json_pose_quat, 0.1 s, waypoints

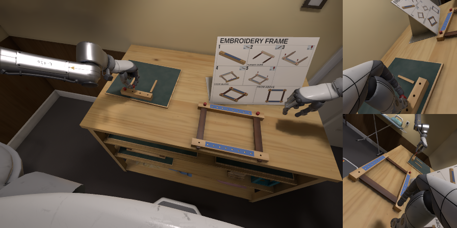R 591 -365 109, 0 4 -100, 0 100 4, 17, tips 15 28 134, 17 74 135, 7 47 80, -11 43 71. L 608 312 97, 3 -2 -100, -82 56 -4, 0, tips 17 -39 134, 17 -63 135, 7 -48 72, -11 -45 63. Base. Head 13 55. Camera 126 16 632, 56 13 -82, 23 -97 0
{"right": {"position": [0.591, -0.365, 0.109], "rotation": [0.000, 0.001, 1.000, 0.019], "gripper": 0.017, "thumb": [0.015, 0.028, 0.134], "index": [0.017, 0.074, 0.135], "middle": [0.007, 0.047, 0.080], "ring": [-0.011, 0.043, 0.071]}, "left": {"position": [0.608, 0.312, 0.097], "rotation": [0.008, -0.466, 0.885, -0.018], "gripper": 0.000, "thumb": [0.017, -0.039, 0.134], "index": [0.017, -0.063, 0.135], "middle": [0.007, -0.048, 0.072], "ring": [-0.011, -0.045, 0.063]}, "base": [0.000, 0.000, 0.000], "head": [0.229, 0.960]}

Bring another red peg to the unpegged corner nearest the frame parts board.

{"right": {"position": [0.592, -0.365, 0.109], "thumb": [0.014, 0.027, 0.135], "index": [0.017, 0.073, 0.135], "ring": [-0.011, 0.044, 0.070]}, "left": {"position": [0.565, 0.231, 0.100], "rotation": [0.004, -0.472, 0.881, -0.019], "thumb": [0.019, -0.053, 0.129], "index": [0.019, -0.050, 0.131], "middle": [0.007, -0.049, 0.068], "ring": [-0.011, -0.046, 0.061]}, "head": [0.213, 0.957]}
